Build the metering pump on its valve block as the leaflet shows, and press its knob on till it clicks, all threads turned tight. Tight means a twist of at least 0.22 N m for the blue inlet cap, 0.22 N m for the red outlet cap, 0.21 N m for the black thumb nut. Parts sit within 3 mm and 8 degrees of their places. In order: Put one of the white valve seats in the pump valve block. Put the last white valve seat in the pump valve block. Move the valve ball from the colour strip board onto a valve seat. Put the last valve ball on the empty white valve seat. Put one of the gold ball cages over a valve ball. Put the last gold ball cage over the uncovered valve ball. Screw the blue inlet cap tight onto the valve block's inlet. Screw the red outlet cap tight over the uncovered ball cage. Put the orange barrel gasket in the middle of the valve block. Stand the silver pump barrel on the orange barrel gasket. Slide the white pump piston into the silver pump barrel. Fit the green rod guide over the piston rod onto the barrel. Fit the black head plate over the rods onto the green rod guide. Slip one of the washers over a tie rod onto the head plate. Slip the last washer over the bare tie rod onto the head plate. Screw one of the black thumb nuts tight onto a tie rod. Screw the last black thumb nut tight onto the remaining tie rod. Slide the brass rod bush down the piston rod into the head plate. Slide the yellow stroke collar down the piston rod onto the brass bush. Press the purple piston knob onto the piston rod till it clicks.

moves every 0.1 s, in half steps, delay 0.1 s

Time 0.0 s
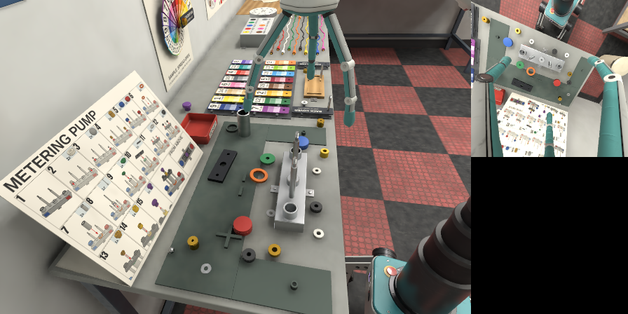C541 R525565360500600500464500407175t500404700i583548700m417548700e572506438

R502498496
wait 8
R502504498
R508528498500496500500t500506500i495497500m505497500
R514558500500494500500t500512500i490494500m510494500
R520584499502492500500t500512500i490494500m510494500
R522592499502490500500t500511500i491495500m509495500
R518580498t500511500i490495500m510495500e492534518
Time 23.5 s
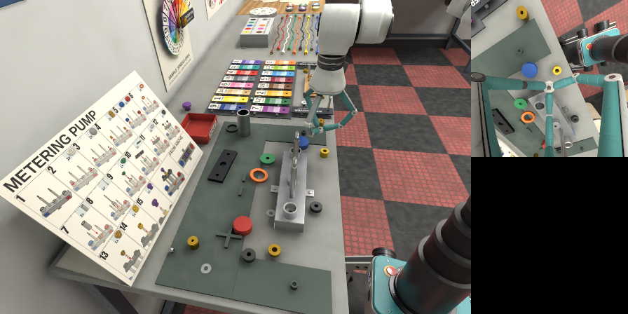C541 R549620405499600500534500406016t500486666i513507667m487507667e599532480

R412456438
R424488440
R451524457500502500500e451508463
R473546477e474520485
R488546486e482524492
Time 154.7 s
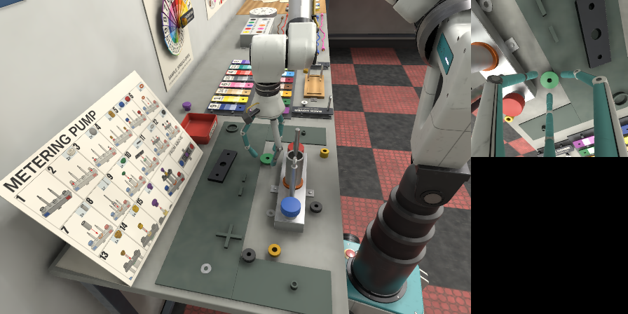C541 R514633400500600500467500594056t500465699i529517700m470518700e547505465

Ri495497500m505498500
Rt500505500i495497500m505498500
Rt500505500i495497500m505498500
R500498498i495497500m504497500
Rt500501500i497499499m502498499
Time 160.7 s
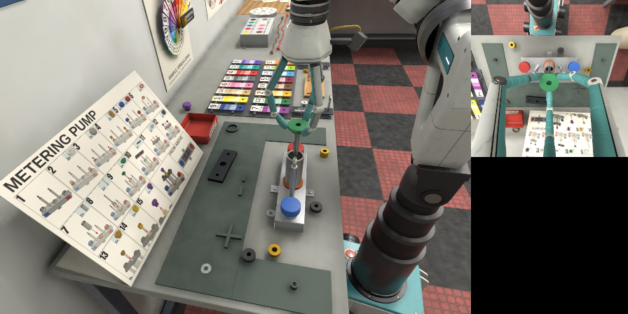C541 R527588370500600500433500426038t500474699i521512699m478513699e546501458

R502568498e482524500
R502568496
R502562498
R502548498
R502538498
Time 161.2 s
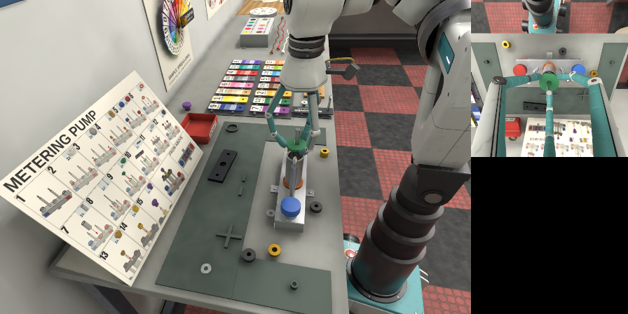C541 R527601370500600500433500426038t500474699i521512699m478513699e542506457

R500528498
R502522498
R502514498
R502508498
hold
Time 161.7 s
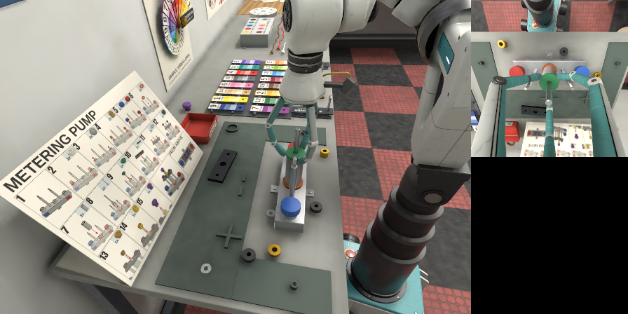C541 R527606370500600500433500426038t500474699i521512699m478513699e541508457

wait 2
R500498498t500505499i493496498m507496498
Rt500499500i500500501m500500501
Ri501500500m499500500
R502492496500502500500t500498500i501501500m499501500
R502470496500512500500t500498500i501501499m498501499
R502440496500522500500t500497500i502501500m498501500
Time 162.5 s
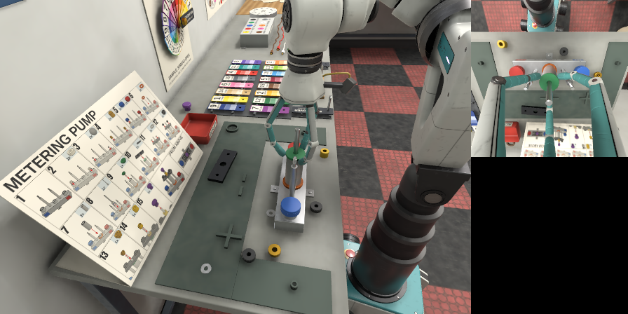C541 R527605370500600500433500426043t500472699i523514700m476514700e541508457

R500408498500534500500t500492500i509505500m493504500e538448505
R496394500502540500500t500487500i513507500m489506500
R474414513502546500500t500485500i514508500m487507500
R451452525500546500500t500491500
R427504536500548500500m495503500
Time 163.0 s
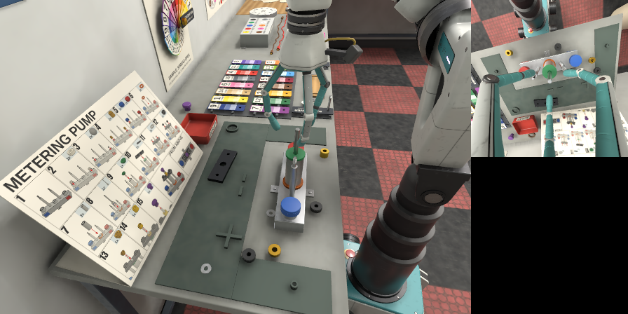C541 R524588372500600500414500448076t500455699i538522700m462522699e548498458

R417542542500548500500i502501500e492524516
R415568544502548500500e484530510
R415576542500548500500e482534510
R415578544500548502500
R415578544500548502500
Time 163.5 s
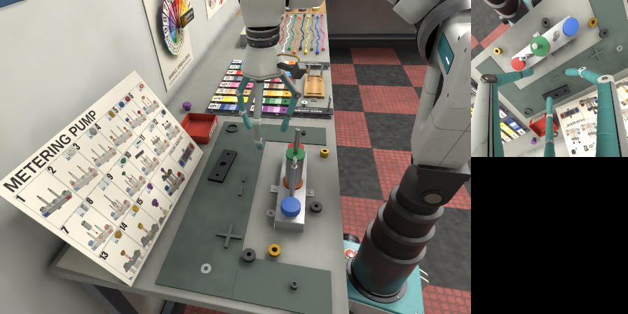C541 R506600381501600500402501480079t500454699i540523700m460523699e545504461

R415580544502548502500
R415578542502546502500
R415580542502546502500e472548499
R417576542500546502500e474546497
R423572540500544502500e476542495
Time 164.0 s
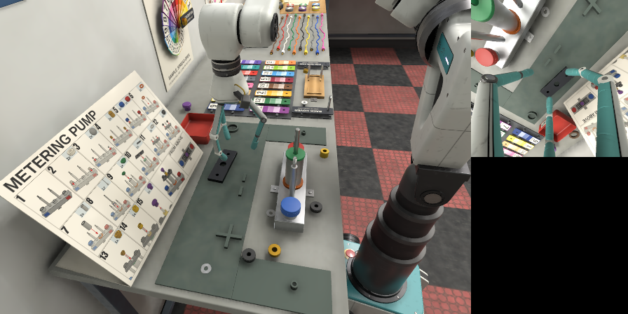C541 R490615389501600500401501511079t500454699i540523700m460523699e540512461

R433564536500538502500
R455552527500526502500
R476542521
R494530512
R500518506
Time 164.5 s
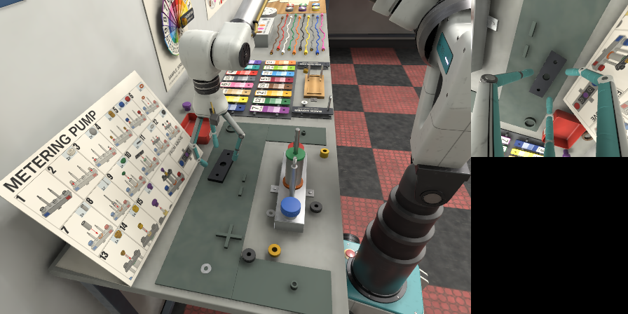C541 R479627396501600500405501532079t500454699i540523700m460523699e536520460

hold
hold
hold
R502514498
R502528498
R502536498500498500500
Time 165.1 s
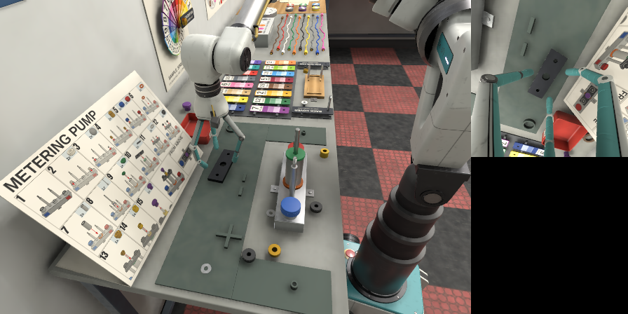C541 R479630397500600500405500532079t500454699i540523700m460523699e535522460

R500532496
R500522496
R502514496
hold
hold
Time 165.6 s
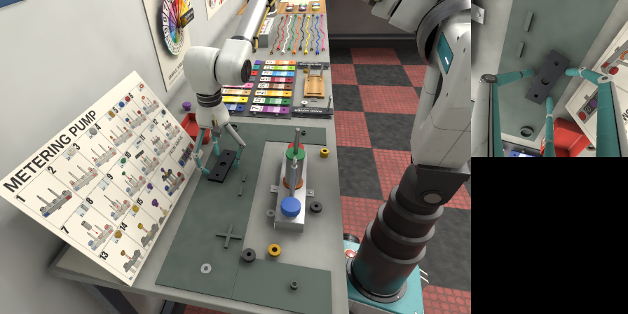C541 R479635397500600500405500531079t500454699i540523699m460523699e534525460

Rt500503500i498499500m502499500
Rt500508500i493496500m507496500
Rt500512500i490494500m510494500
R502502498t500510500i490494500m510494500
Rt500504500i496498500m504498500
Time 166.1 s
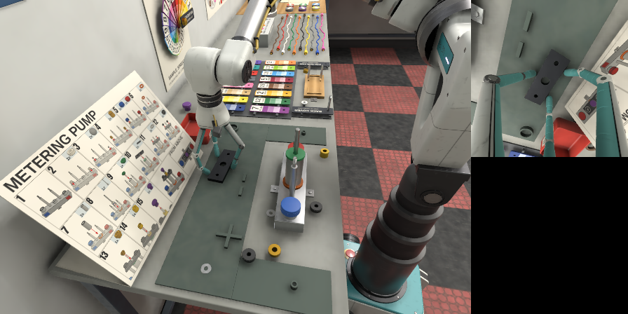C541 R479635397500600500405500531063t500464699i533519699m467519699e534525460

Rt500498500i496498500m499500500
hold
Ri496497500
Rt500501500i499499500m501500500
Rt500507499i492495499m508496499
Rt500512498i486492497m515492497
Rt500514497i482489496m517490496
R502502500502500500500t500514497i487490496m511491497
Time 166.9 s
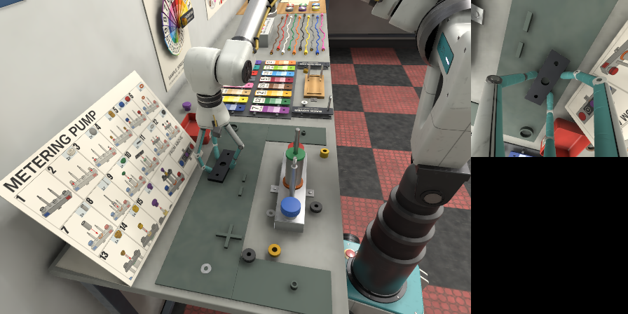C541 R479636397500600499405500531049t500465699i523517698m476517698e534525460

Rt500516497i491489497m509489498
Ri494488498m507488498
Rm506487498
Ri495487498m505487498
Rt500515498i496487498m504487498
Ri497488498m503488498
R502490498t500515498i498488499m502488499
R502472498t500515498i499489499m501489499e506484500
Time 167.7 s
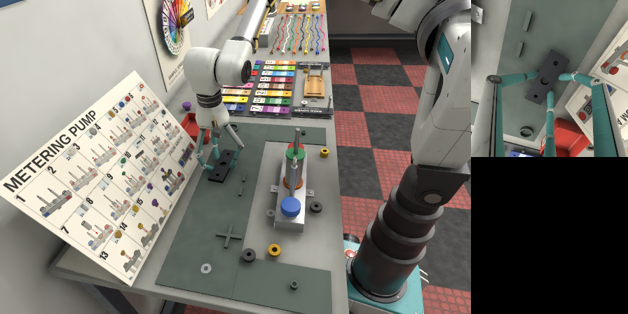C541 R479636397500600500405500531048t500464699i523516698m477516698e534525460

R506444496500498500500i500489499m500489499e514468504
R512414492500496500500t500515498i501491499m500491499e522452505
R526398483500496500500t500513498i501492499m499492499e528444507
R545394471500496500500i495496498m505496498e530440503
R563396461502496500500t500512498i496496499m504497499e532438501
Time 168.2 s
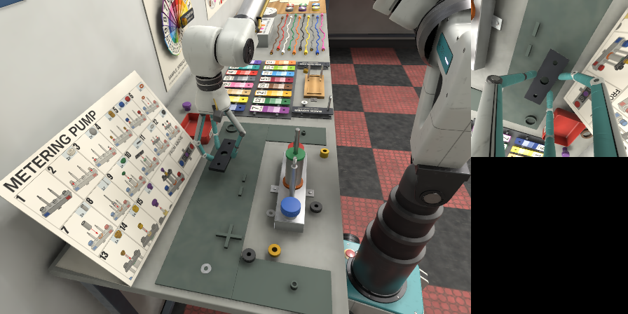C541 R481622396500600500404500529049t500463700i523515699m476515699e537518461

R577402450502494500500t500511498e532438497
R583406448t500509498i498495499m502495499e532440495
R587410446500494498500t500508498i500495499m500495499e532444493
R587410446t500507499i501496500m499496500e534444491
R587410446500494498500i500495499m500495499e534446489
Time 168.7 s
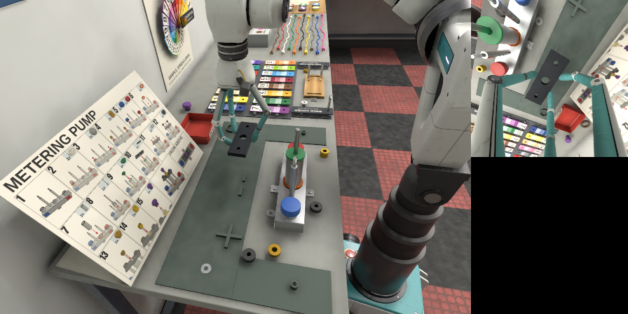C541 R499601385499600500403499525050t500464699i523517699m477517698e546503460

R587410446t500510498i495492498m504492498e534448487
R587412446500496498500t500511498i494492498m505492498e536448485
R585414446500496498500
R585416448500494498500
R577432452i496493498
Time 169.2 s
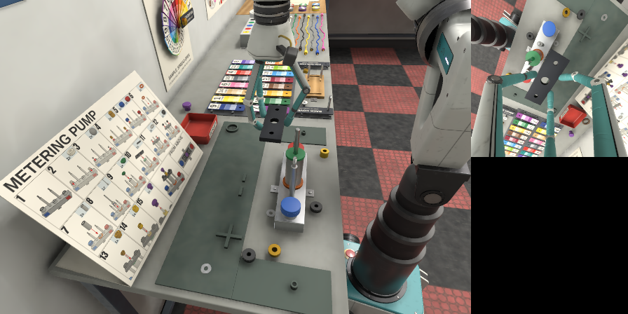C541 R514585376499600500403499523048t500464699i522516698m477516698e552493457

R565462458500496498500i497493499m503493499
R545494473
R524516487m502493499
R508522500t500510498
R502520504i498494499
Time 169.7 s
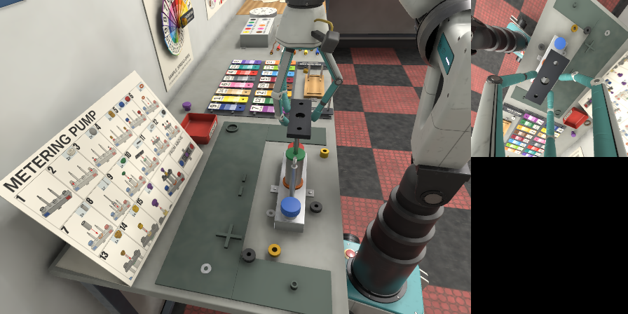C541 R525580370500600500402500521049t500464699i522516698m477516698e555488453

R500512504
R500506500
R500504500i497493499
R502502498
R502500498
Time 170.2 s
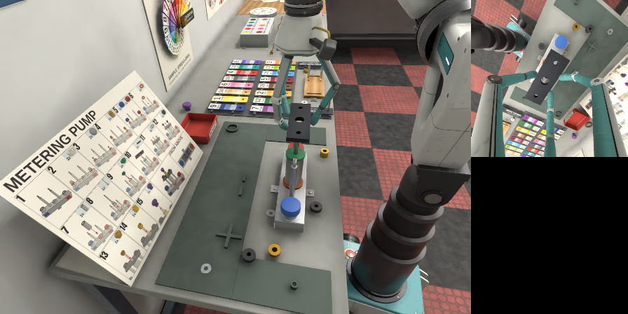C541 R525583371500600500402500521049t500464699i522516699m477516698e554489454

hold
hold
R498510496e498500498
R496526494
R496542494
R500550494
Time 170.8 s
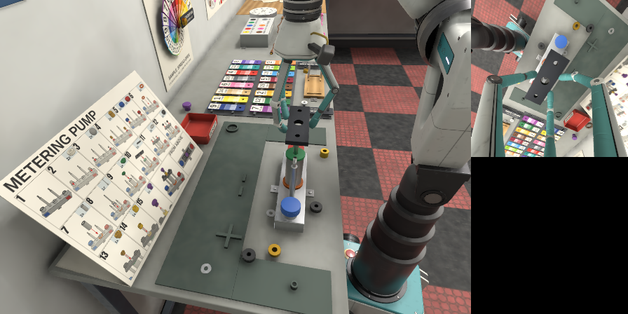C541 R524586371500600500402500521049t500464699i522516699m477516698e554489454

R500550498i498493498m502494499
R502544498
R502536498
R502530496t500512498i496494499m505495499
R502528496t500513497i494493498m506494498
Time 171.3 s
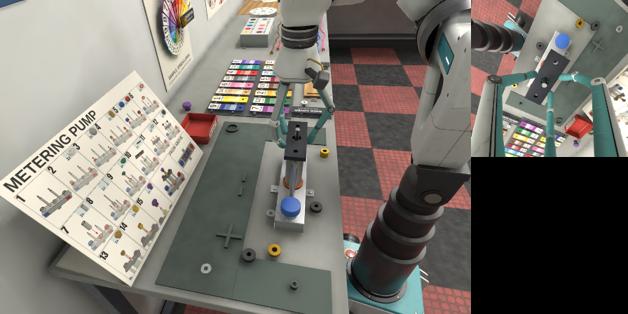C541 R524595370500600500402500521049t500464699i522516698m477516698e550492453

R502530498t500513498m507493498
R502534498m505493498e492508496
R500532498t500512498
R502522498t500511498i496493499m503493499
Rt500510498i497493499
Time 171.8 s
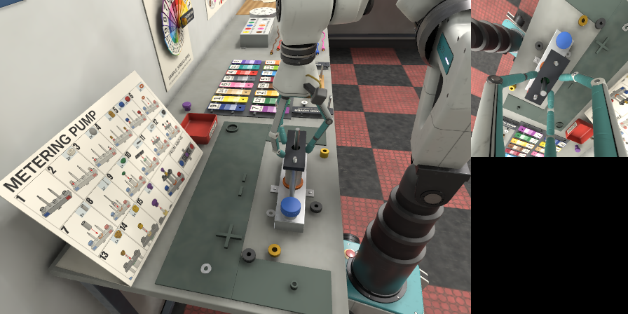C541 R524603370500600500402500521048t500464699i522517698m478517698e548495451

Rm502494499
Ri498494499
Rt500509499m502494499
hold
R500500498t500506500i501495501m498496501
Rt500489503i515504504m484504504
Rt500466504i532514505m465516505
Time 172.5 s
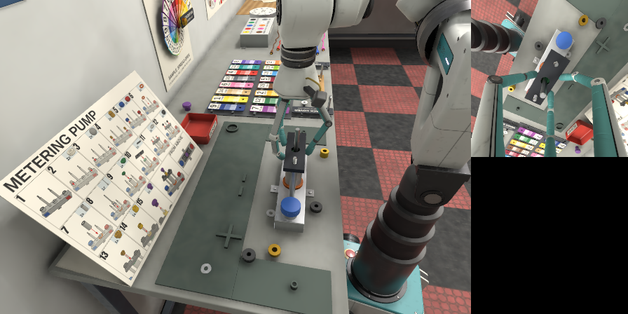C541 R524603370500600500402500521053t500462701i525517700m474517700e547495451

Rt500448501i548525503m450527502
Rt500458497i540523498m461523498
Rt500477496i527516496m474515495
Rt500490497i514509496m488507496
Rm494504498
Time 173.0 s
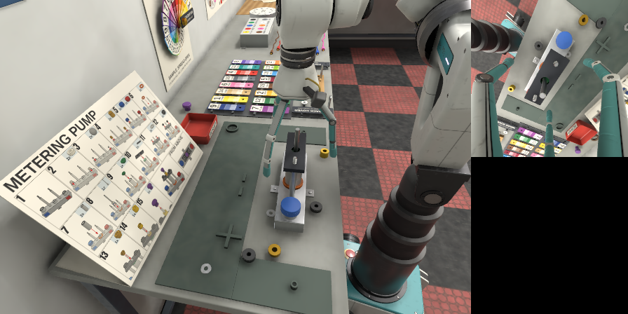C541 R524603370500600500402500521174t500407700i580546700m419547700e547495451

hold
R500506486t500506500i495497500m506497500
R495518468498500500500t500513500i490494500m511494500
R491534446494500500500t500513500i490494500m511494500
R486546428492500498500t500512500i491494500m510494500
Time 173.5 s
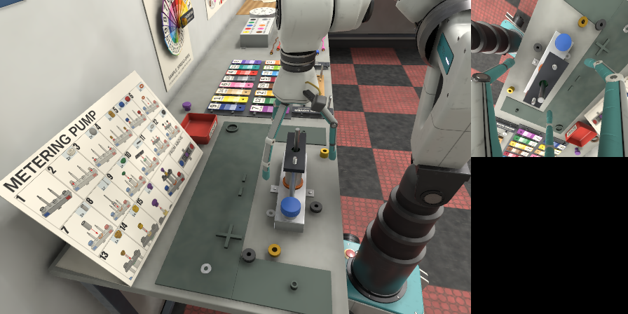C541 R524605368500600500402500521159t500414699i575543700m426543699e546495450

R484556416490500498500t500512500i490494500m511494500
R482562408490500498500t500505500i491495500m504497500e448542431
R482564404490500498500t500505500i496498500m504497500e450544427
R482564404490500498500m502499500
R484558410490500498500t500509501i492495501m511494501
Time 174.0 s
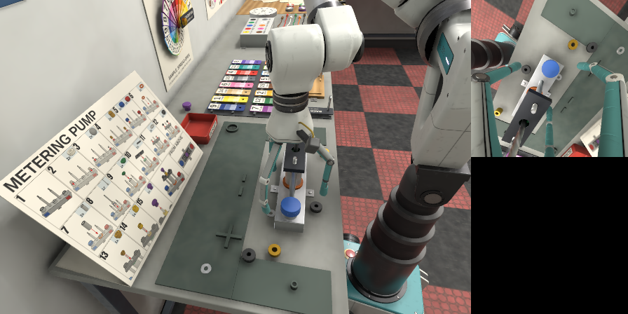C541 R520617350502600494402504521134t500427699i563537700m436537699e536503437

R484552422492500498500t500501500i499499500m502499500
R489546440
R493542464496500500500i503502499
R500536484m498501500
R500524496
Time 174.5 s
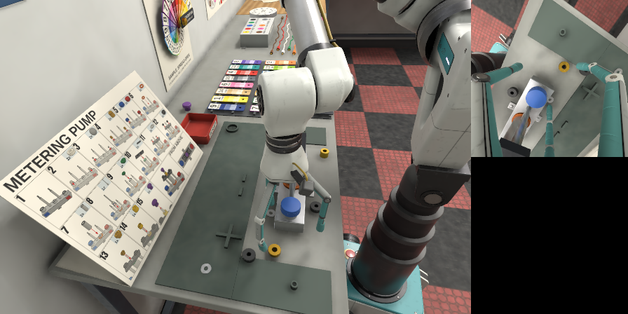C541 R518628337504599489402506520129t500429699i562536700m439535699e529513425

R502514500
hold
hold
hold
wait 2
R500500498
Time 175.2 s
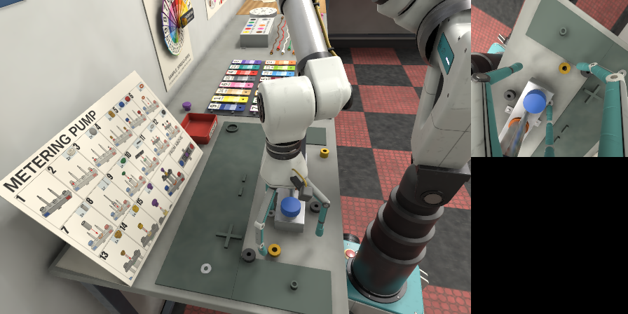C541 R518630337503599489402506520130t500429699i562536699m438536700e528514424

R500506498
R502510500
R502514500
R502514500e498504498
R502514498e498504496
R500512498e498504496
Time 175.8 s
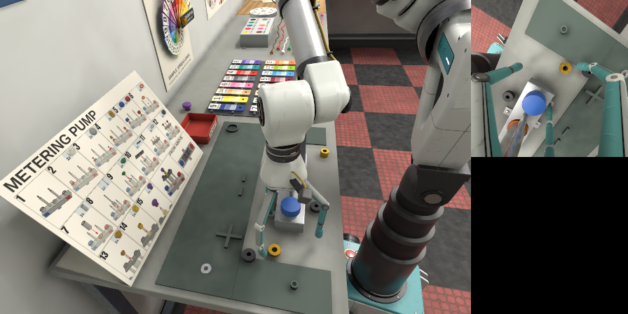C541 R518633337504599489402506520130t500429699i562536699m438536700e528515424

R502512498e496510498
R502514498e496508498
R502516498e496508500
R502498498
hold
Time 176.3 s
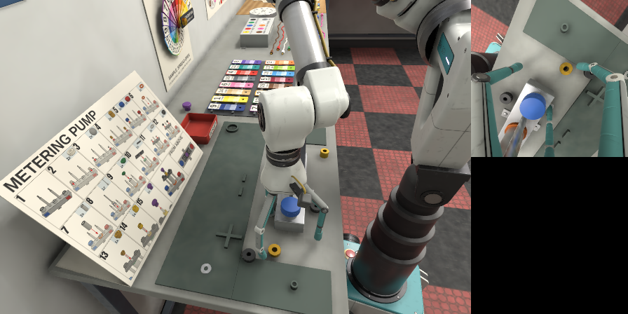C541 R517635337503599489402505520130t500429699i562536699m438535699e528515422

hold
hold
hold
hold
hold
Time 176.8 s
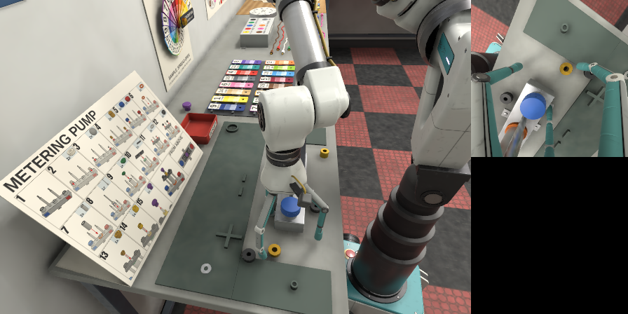C541 R518634337503599489402506520130t500429699i562536699m438536700e528515423

R500500498
R498500494
R494500488
R487500478m500501500
R483500472
R481500468m501501500
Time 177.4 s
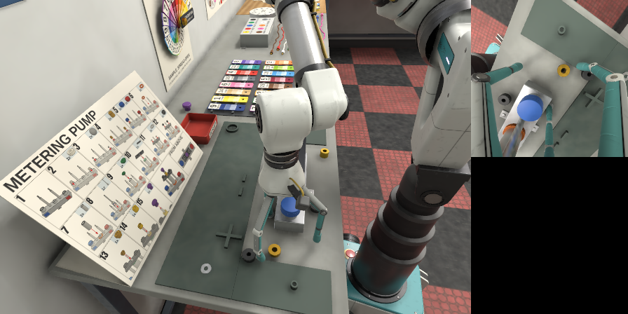C541 R516634335503599489402506520130t500429699i562536699m437535699e527516422

R479500466
R481500466
R483498470
R490494480
R496488490m502500500
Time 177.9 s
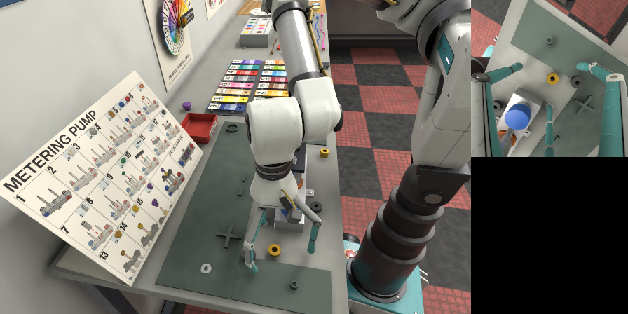C541 R512634329504599489402506520130t500429699i562536699m438536699e526519416

R500476496m501499500
R500468498m500499500
R500472498
R502482498
hold
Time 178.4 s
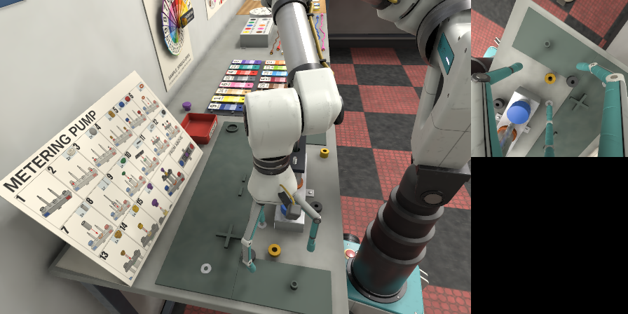C541 R512630328503599489402506520130t500429699i562536699m438536699e526517418

hold
hold
R498486508500504500500t500503500i497498500m503498500
R494474518502510500500t500509500i492496500m508496500
R491474528504522500500t500512500i489494500m511494500e512472516
R489486532506532500500t500512500i489494500m511494500
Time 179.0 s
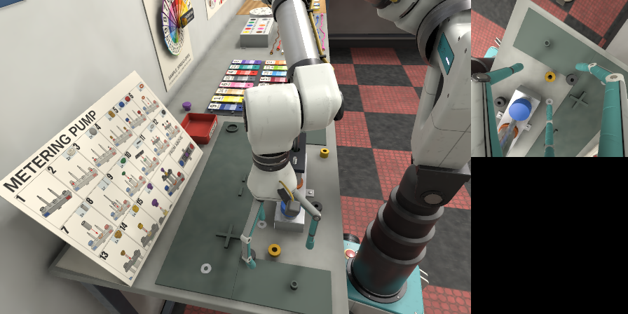C541 R511628330503599489403506522122t500433699i559534699m442534699e527516419

R489500534508540500500t500512500i489494500m511494500
R487506534508542500500t500512500i489494500m511494500
R487510536510544500500t500512500i490494500m511494500
R487510534510542500500t500512490i490494492m510494491
R489516532510542500500t500512480i490494482m510494481
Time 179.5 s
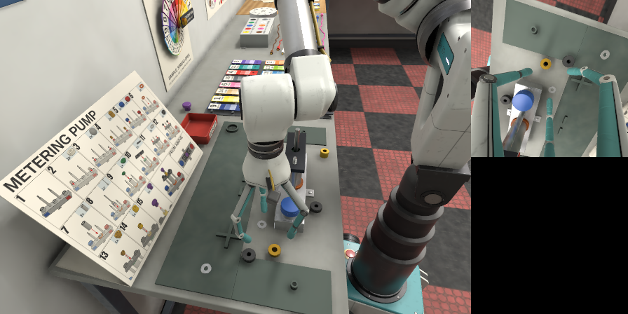C541 R508627337501600493412504547082t500453699i541524699m459524699e529511420

R489520530508542500500t500512470i490494473m510494471
R491530524508538500500t500511479i491494477m509494478e502496484
R494536520506530500500t500511489i491495487m509495488
R498540514504518500500t500499500i501500500m499500500
R502538514t500508496i491495495m509495495
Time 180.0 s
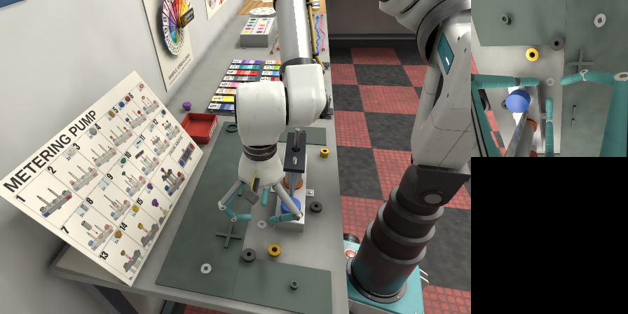C541 R506632344501600499428501570041t500473668i524514669m477513668e530510418

R504530512t500503499i497498498m503498499
R504518508t500509496i495497494m510494495
Rt500515493i489494493m516491492
Rt500502500i497498500m503499500
Rt500494504i503502504m493504504
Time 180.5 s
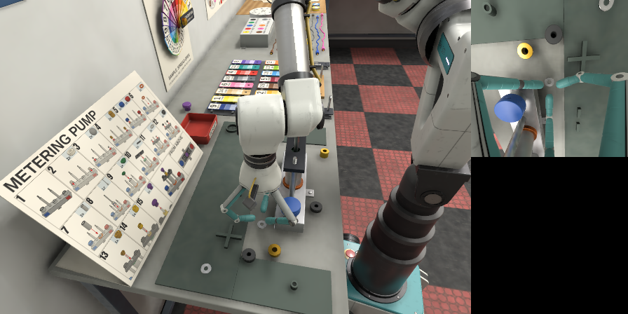C541 R506638346501600499431501573019t500484664i516509664m488507663e529512417

hold
Ri504502502
hold
R502506498
R502520496502502502500e486532504
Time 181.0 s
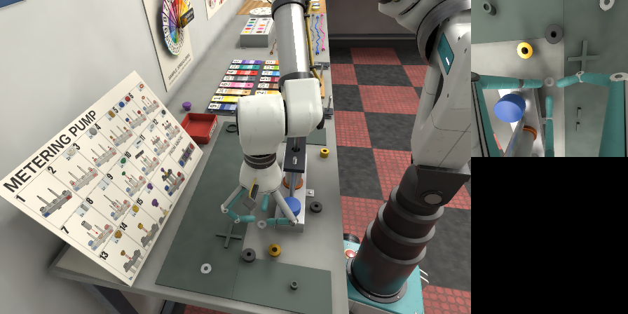C541 R506638346501600499431501572030t500478667i519511667m481511667e529512418

R502532496e482540506
R502534496e482542504
R500526498e488528502
R502516498e490526508
R502508498e492520510
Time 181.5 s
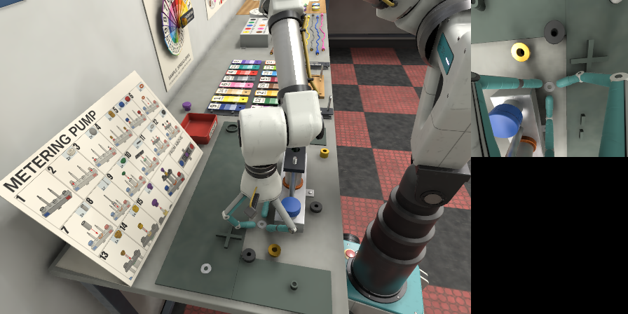C541 R506644346500600500432500573030t500478667i519510667m481511667e526517418

hold
hold
hold
hold
Rt500504501i496498500m504498500
hold
